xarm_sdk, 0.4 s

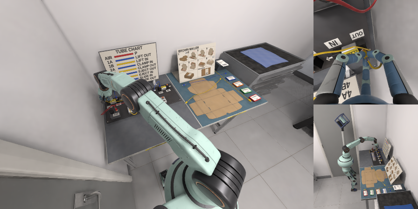R 674 375 77, 24 25 -94, 66 67 34, 5, tips 0 -9 145, 9 6 146, -9 6 146. Base. Head -20 53. Camera 37 184 709, 56 -21 -80, -34 -94 0
arm.set_servo_cartesian([674.1, 374.9, 76.7, 159.9, -0.1, 135.6])
arm.set_gripper_position(29)
arm.move_thumb(0.0, -9.1, 144.9)
arm.move_index(9.1, 6.2, 146.3)
arm.move_middle(-9.1, 6.3, 146.5)
base.move(0.0, 0.0, 0.0)
head.move(-20.1, 53.1)

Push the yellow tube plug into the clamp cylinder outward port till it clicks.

arm.set_servo_cartesian([675.3, 375.4, 77.7, 160.1, -0.1, 135.6])
arm.set_gripper_position(169)
arm.move_thumb(0.0, 11.4, 130.2)
arm.move_index(-19.7, -11.3, 120.3)
arm.move_middle(19.8, -11.2, 120.5)
